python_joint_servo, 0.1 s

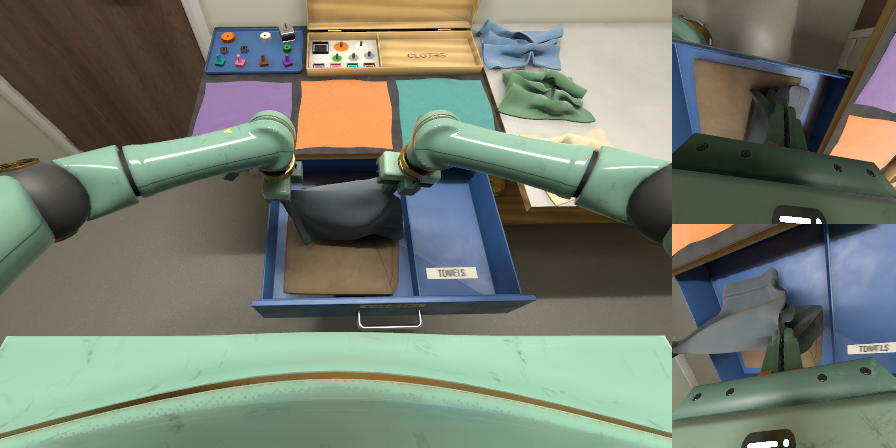R joints 59 31 -85 84 76 -67 -105, 490 -116 854, 20 22 -96, 5 -98 -22, 4. L joints 58 22 -84 81 73 -89 0, 487 114 851, 20 5 -98, 98 -1 20, 4. Torso joints 424. Base. Head 0 63. Camera 103 0 1440, 45 0 -89, 0 -100 0
right.servo_j([1.024, 0.535, -1.486, 1.472, 1.332, -1.175, -1.839])
right.gripper.move(0.004)
left.servo_j([1.014, 0.391, -1.471, 1.420, 1.269, -1.552, -0.004])
left.gripper.move(0.004)
torso.move(0.424)
base.move(0.000, 0.000, 0.000)
head.move(-0.001, 1.098)

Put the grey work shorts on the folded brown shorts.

right.servo_j([0.979, 0.540, -1.505, 1.488, 1.274, -1.149, -1.812])
left.servo_j([0.968, 0.403, -1.490, 1.445, 1.223, -1.526, 0.021])
left.gripper.move(0.005)
head.move(0.000, 1.096)
